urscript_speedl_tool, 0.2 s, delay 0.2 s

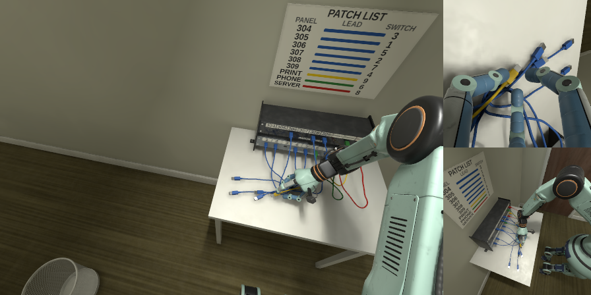R 242 707 335, -59 81 -4, -58 -39 71, 25, tips 0 -20 147, 18 10 147, -18 10 147. Base. Camera 758, 0 79 62, 100 0 0

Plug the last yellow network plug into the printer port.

speedl(in_tool([-0.016, -0.007, 0.043, -0.07, -0.06, -0.14]), a=5)
rq_move(210)
set_thumb([0.000, 0.000, 0.000])
set_index([0.000, 0.000, 0.000])
set_middle([0.000, 0.000, 0.000])
set_base([0.000, 0.000, 0.00])
